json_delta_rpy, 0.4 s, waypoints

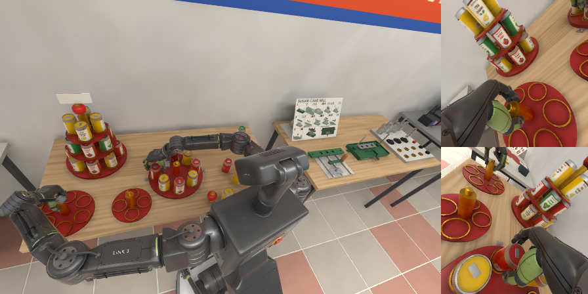R 529 183 83, 0 -1 -100, 60 80 -1, 63, tips 15 8 124, 24 86 125, 6 85 125, -10 41 63, -21 38 57. L 508 595 85, -1 0 -100, -94 34 1, 28, tips 16 -23 124, 24 -66 125, 6 -68 125, -10 -41 57, -21 -41 52. Base. Camera -124 352 972, 53 -46 -71, -50 -85 17

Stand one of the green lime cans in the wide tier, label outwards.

{"right": {"position": {"x": -1.3, "y": -2.7, "z": 32.4}, "rotation": {"roll": 0.2, "pitch": -0.2, "yaw": -0.3}, "thumb": {"thumb_x": 0.1, "thumb_y": -0.8, "thumb_z": 0.0}, "index": {"index_x": 0.0, "index_y": 0.4, "index_z": -0.1}, "middle": {"middle_x": 0.0, "middle_y": 0.2, "middle_z": 0.0}, "ring": {"ring_x": 0.0, "ring_y": 0.0, "ring_z": 2.6}, "little": {"little_x": 0.0, "little_y": 0.0, "little_z": 1.5}}, "left": {"position": {"x": 0.3, "y": -1.6, "z": 4.6}, "rotation": {"roll": 0.1, "pitch": 0.1, "yaw": 0.0}, "grip": 0.14, "thumb": {"thumb_x": 1.7, "thumb_y": -20.8, "thumb_z": -5.9}, "index": {"index_x": -1.6, "index_y": 10.5, "index_z": -3.0}, "middle": {"middle_x": -0.8, "middle_y": 10.7, "middle_z": -3.9}, "ring": {"ring_x": -0.6, "ring_y": -0.4, "ring_z": -0.4}, "little": {"little_x": 0.2, "little_y": -0.5, "little_z": -0.4}}, "base": {"forward": 0.0, "left": 0.1, "turn_left": 0.0}}
